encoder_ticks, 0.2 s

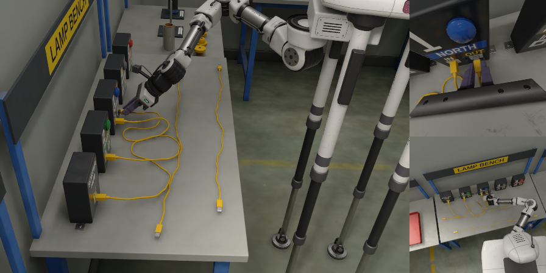R joints 42 103 -110 119 41 -56 -88, 806 123 49, 71 12 -70, 15 -99 -1, 15. Torso joints 648. Base. Camera 406 1341 899, 8 -80 -60, -99 -14 6
2525,3220,796,3402,2513,1409,1044,15,648,0,0,2048

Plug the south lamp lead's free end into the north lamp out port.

2518,3214,794,3382,2504,1417,1040,0,648,0,0,2048
